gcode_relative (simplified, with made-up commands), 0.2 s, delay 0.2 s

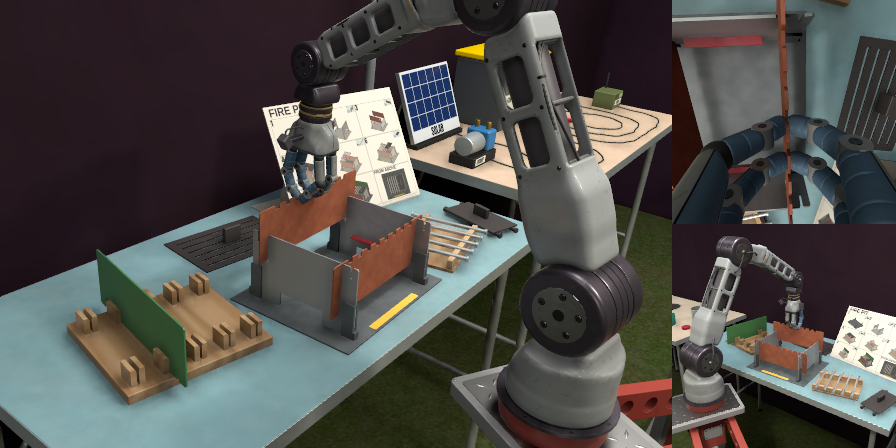R 508 -515 186, 2 -5 -100, 49 -87 5, 0, tips 18 -3 145, 18 9 146, -18 10 145, -18 -2 144. Base. Camera 972 585 681, -39 -82 -42, -91 41 6

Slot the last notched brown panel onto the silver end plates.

G91 G1 X-0.8 Y0.3 Z-13.5
